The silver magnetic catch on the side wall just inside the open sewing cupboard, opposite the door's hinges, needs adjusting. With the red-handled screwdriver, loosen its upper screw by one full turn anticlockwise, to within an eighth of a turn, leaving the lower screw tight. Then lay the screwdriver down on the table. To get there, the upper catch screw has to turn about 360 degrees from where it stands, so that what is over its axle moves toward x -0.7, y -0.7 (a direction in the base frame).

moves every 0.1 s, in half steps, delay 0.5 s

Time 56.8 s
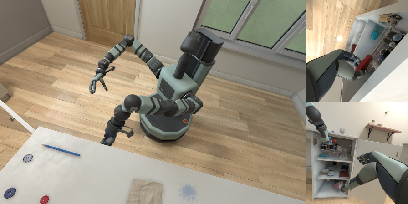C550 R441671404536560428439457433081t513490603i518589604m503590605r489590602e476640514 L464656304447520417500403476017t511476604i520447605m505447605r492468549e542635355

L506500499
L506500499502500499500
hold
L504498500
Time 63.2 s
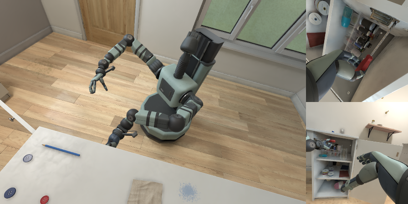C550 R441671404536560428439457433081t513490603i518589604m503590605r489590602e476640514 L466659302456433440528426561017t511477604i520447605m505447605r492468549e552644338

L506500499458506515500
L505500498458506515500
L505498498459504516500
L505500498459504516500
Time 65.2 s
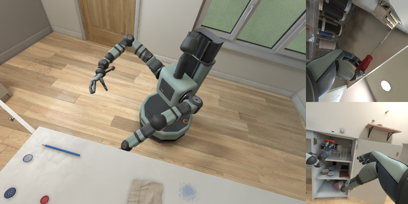C550 R441671404536560428439457433081t513490603i518589604m503590605r489590602e476640514 L466660304482404523545512588017t511477604i520447605m505447605r492468549e535665350

L496496506533496490500
L497498503536496488500
L499496503542496485500
L499494503545494484500
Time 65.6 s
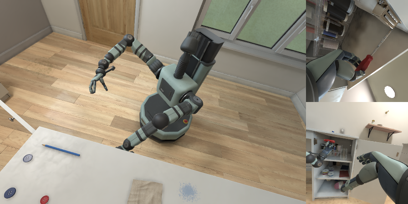C550 R441671404536560428439457433081t513490603i518589604m503590605r489590602e476640514 L466660304477403510545499589017t511477604i520448605m505447605r492468549e537655349

L499492503550494484500
L499492503552494483500
L501490502552494485500e544538451
L501486502551494486500e521548468
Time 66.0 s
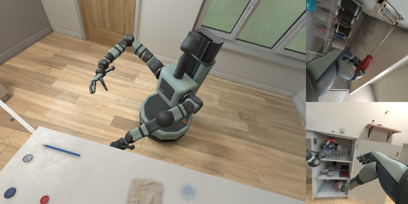C550 R441671405536560428439457433081t513490603i518589604m503590605r489590602e476640514 L465660304469406486541473587017t511477604i520448605m505447605r492468549e543647345

L501486502552496485500e498546486
L503486501555496486500e482538504
L503484503555498486500e467528515
L503486503555498486500e461504529
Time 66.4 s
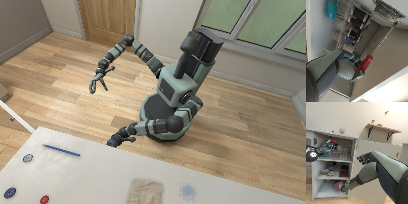C550 R441671404536560428439457433081t513490603i518589604m503590605r489590602e476640514 L464659303459422453532439573017t511476604i520448605m505447605r492468549e554649334

L503488503555498486500e462482537
L502488505555500486500e469446543
L503492503552500485500e482418548
L507490501547500487500e488414550
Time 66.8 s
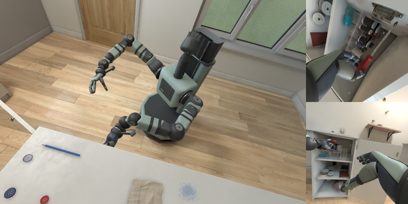C550 R441671404536560428439457433081t513490603i518589604m503590605r489590602e476640514 L464658302454450427522413545017t511476604i520448605m505447605r492468549e552657334

L509490500536500492500e489436543
L506492499524500495500
L504496498512500497500
hold
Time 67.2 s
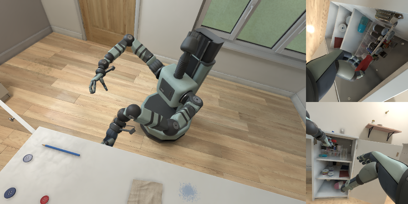C550 R441671404536560428439457433081t513490603i518589604m503590605r489590602e476640514 L463658303450488414511401507017t511476604i520448605m505447605r492468549e546647342

L503500501
L503500501500500500500
hold
hold
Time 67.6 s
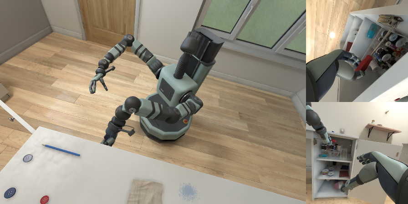C550 R441671404536560428439457433081t513490603i518589604m503590605r489590602e476640514 L464657303450510414506401485017t511476604i520448605m505447605r492468549e544638349

L504500498498500501500
L504500498495500502500
L504500498491498504500
L504502498489498505500
L504502498491500504500
L504500498493500503500
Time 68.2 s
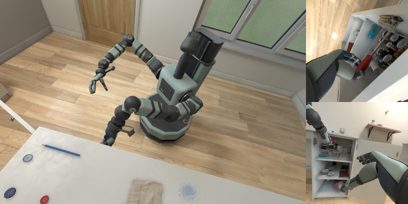C550 R441671404536560428439457433081t513490603i518589604m503590605r489590602e476640514 L464657303450511414505401484017t511476604i520448605m505447605r492468549e544638349

L503500501
hold
hold
hold
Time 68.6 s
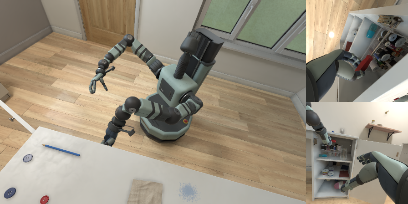C550 R441671404536560428439457433081t513490603i518589604m503590605r489590602e476640514 L465657302451504413507401491017t511476604i520448605m505447605r492468549e546640345

L504498500
hold
L506496499
L508496498502500499500
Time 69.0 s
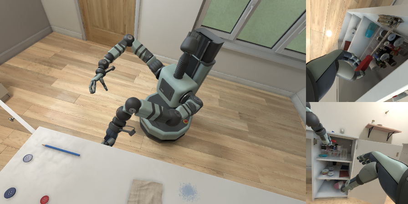C550 R441671404536560428439457433081t513490603i518589604m503590605r489590602e476640514 L465657302451502413508401493017t511476604i520448605m505447605r492468549e547641344

L508496498504500498500
L508496498504500498500e502490504
L509496500506500499500e501486506
L509496500510500498500e498486510
L506498499514500496500e497486517
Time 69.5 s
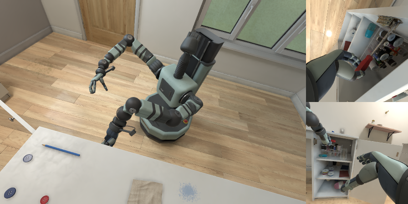C550 R441671404536560428439457433081t513490603i518589604m503590605r489590602e476640514 L465657302450503413508401492017t510476604i520448605m505447605r492468549e547640344

L506496499514500496500
L506496499510500498500
L506496499508500498500
hold
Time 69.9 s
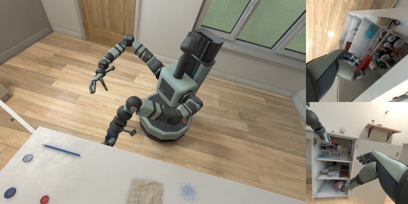C550 R441671404536560428439457433081t513490603i518589604m503590605r489590602e476640514 L466657303450507414507401488017t510476604i520448605m505447605r492468549e547638345

hold
hold
L506500499496500500500
L505500498488498503500e511502486
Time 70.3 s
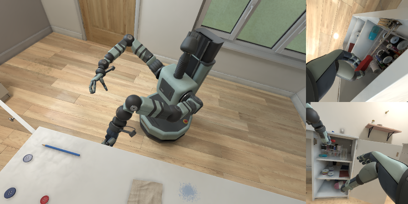C550 R441671404536560428439457433081t513490603i518589604m503590605r489590602e476640514 L466657303450515415505402480017t510476604i520448605m505447605r492468549e546636348

L505504496478498506500
L505504496468498508500
L506508495460498509500
L505508496455498512500
L505508496453498513500
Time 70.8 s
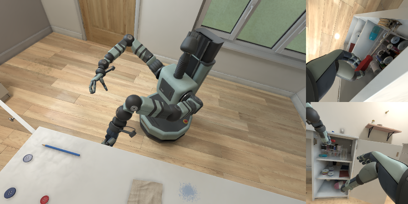C550 R441671404536560428439457433081t513490603i518589604m503590605r489590602e476640514 L466657303450513415505402481017t510476604i520448605m505447605r492468549e547636347

L505508498453500513500
L505508498453500513500
L505508496453500513500e507530481
L505506496453502513500e507536477
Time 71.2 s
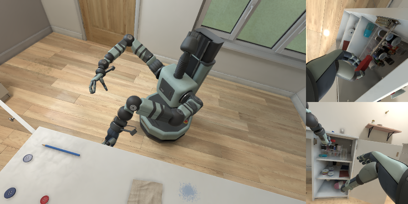C550 R441671404536560428439457433081t513490603i518589604m503590605r489590602e476640514 L466657302450490414511401505017t510476604i520447605m505447605r492468549e551639341

L505508496451502514500
L504508498452502515500e507512490
L504506500452504515500
L506508499454504515500
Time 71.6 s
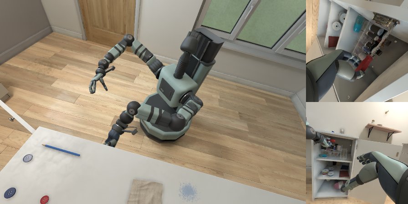C550 R441671404536560428439457433081t513490603i518589604m503590605r489590602e476640514 L466658302453459422520409536017t511477604i520447605m505447605r492468549e552644338

L506504499452506515500
L505502498452506515500
L505500498452506515500e459508534
L505500498453506517500
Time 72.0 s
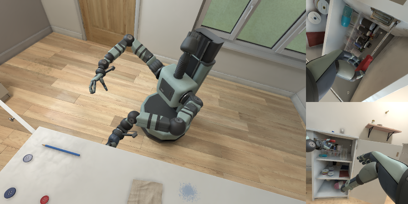C550 R441671404536560428439457433081t513490603i518589604m503590605r489590602e476640514 L466659302458432440529427562017t511477604i520448605m505447605r492468549e553646336

L505502498453506517500
L505500498453504517500
L505498496455504516500
L505498496458504515500
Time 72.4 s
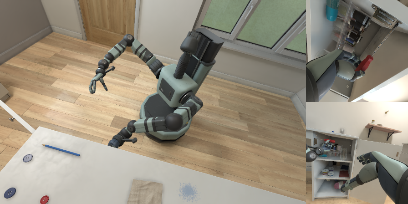C550 R441671404536560428439457433081t513490603i518589604m503590605r489590602e476640514 L466659303464413468538455581017t510477604i520448605m505447605r492468549e546644343

L503498497463502515500
L504498498473502512500
L504498498482502508500
hold
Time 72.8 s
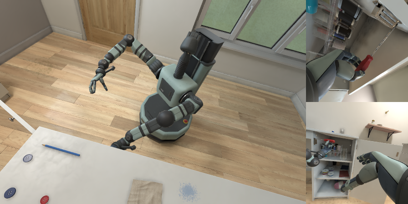C550 R441671404536560428439457433081t513490603i518589604m503590605r489590602e476640514 L466660303474403499544487589017t510477604i520448605m505447605r492468549e538653349

hold
hold
L505496502504498498500
L503496503510498498500
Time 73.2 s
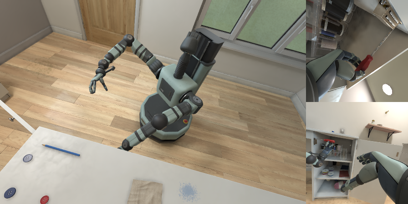C550 R441671404536560428439457433081t513490603i518589604m503590605r489590602e476640514 L466660303482404521546511588017t510477604i520448605m505447605r492468549e535665350

L500494504517500494500
L498498505523500492500
L498496505526498490500
L497498503530498489500
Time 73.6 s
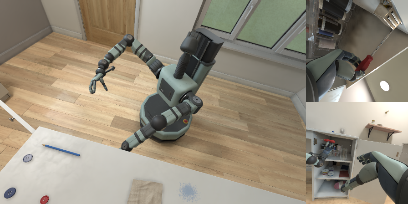C550 R441671404536560428439457433081t513490603i518589604m503590605r489590602e476640514 L466660303483404523546512588017t510477604i520448605m505447605r492468549e535665350

L497498503534496489500
L497498503538496487500
L499496503543494485500
L499494503550494484500e557474452
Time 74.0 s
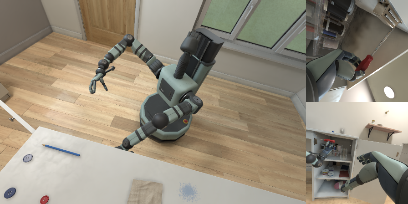C550 R441671404536560428439456433081t513490603i518589604m503590605r489590602e476640514 L466660304478403509546498589017t510476604i520448605m505447605r492468549e537656349

L499492503552494483500
L501492502552494483500
L501490502551494486500e538542454
L501488502551494486500e518552472
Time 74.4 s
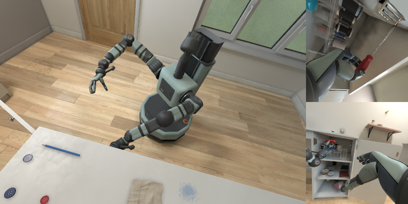C550 R441671404536560428439457433081t513490603i518589604m503590605r489590602e476640514 L464660304469406484542471586017t510476604i520448605m505447605r492468549e543647345

L499486503551496487500e494546492
L503486503553498487500e480540505
L503484503555498486500e467528519
L503486503557500485500e459504530
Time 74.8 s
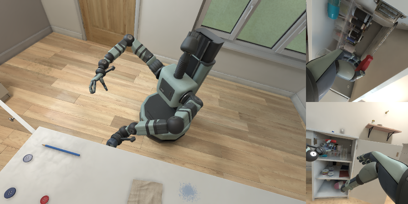C550 R441671404536560428439457433081t513490603i518589604m503590605r489590602e476640514 L464659303459423450532437571017t510476604i520448605m505447605r492468549e555650334

L503488503557500485500e457470540
L504490505555500486500e472434544
L506492504545500488500e486412542
L509490500532498492500e500428533
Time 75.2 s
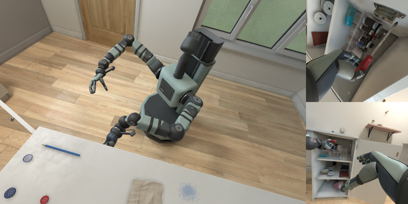C550 R441671404536560428439457433081t513490603i518589604m503590605r489590602e476640514 L464658302454452426523413543017t510476604i520448605m505447605r492468549e552658334

L510492498520498495500e499458522
hold
hold
hold
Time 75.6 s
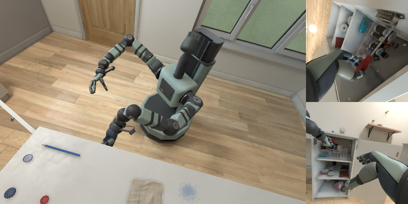C550 R441671404536560428439457433081t513490603i518589604m503590605r489590602e476640514 L463658303450485414513401509017t510476604i520448605m505447605r492468549e546652340

hold
L504498500
hold
L506498499
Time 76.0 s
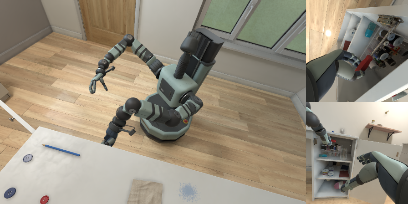C550 R441671404536560428439457433081t513490603i518589604m503590605r489590602e476640514 L465657302451501413509401494017t510476604i520448605m505447605r492468549e546641344

L508498498502500499500
L508496498e504492500
L508496498503500501500e504490500
L508496498506500499500e502488505
L507498497510500498500e499488512
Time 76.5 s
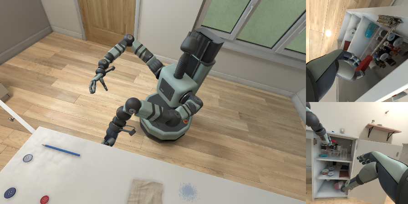C550 R441671404536560428439457433081t513490603i518589604m503590605r489590602e476640514 L465657302451501413509401494017t510476604i520448605m505447605r492468549e547642344

L508494498512500497500e494484516
L508494498512500497500e492486517
L508496498512500497500e493488514
L508496498508500498500e494492511
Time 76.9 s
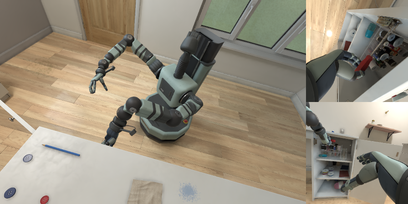C550 R441671405536560428439457433081t513490603i518589604m503590605r489590602e476640514 L465657303450504413508401491017t510476604i520448605m505447605r492468549e547640344

L507498497504500498500e497496508
hold
L507498497
hold
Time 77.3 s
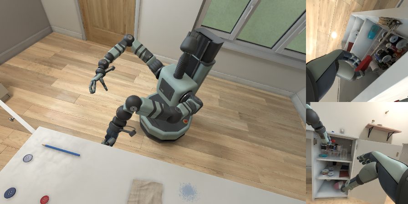C550 R441671404536560428439457433081t513490603i518589604m503590605r489590602e476640514 L465657303450512414506402483017t510476604i520448605m505447605r492468549e546637347

hold
L507498497498498501500
L507498497494498501500
L507500497490498502500
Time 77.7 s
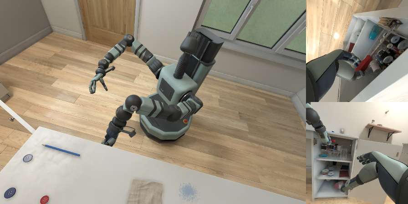C550 R441671404536560428439457433081t513490603i518589604m503590605r489590602e476640514 L465657303450514415505402481017t510476604i520448605m505447605r492468549e546636348

L508500494488498503500e511500486
L508502494488498503500e512498488
L507500497488498503500e513500490
L507500497488498503500e509502491
L507500497486498504500e509500491
L507502497486498504500
